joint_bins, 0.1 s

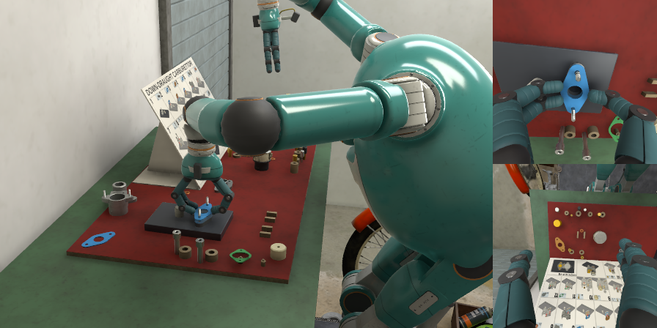R joints 119 86 -60 115 124 -111 -30, 379 -254 299, -15 -2 -99, -9 100 -1, 126, tips 0 -75 146, 12 74 147, -12 74 147. L joints 101 72 -80 113 -91 78 -115, 467 208 45, -2 1 -100, -100 0 2, 32, tips 0 26 129, 12 -23 130, -12 -23 131. Torso joints 391. Base. Camera 188 1229 610, 16 -91 -39, -98 -18 2

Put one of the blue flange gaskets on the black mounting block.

128 128 128 128 128 128 128 255 128 128 128 128 128 128 128 128 128 127 128 128 128 127 127 128 58 128 128 128 128 128 128 128 128 128 128 128 128 128
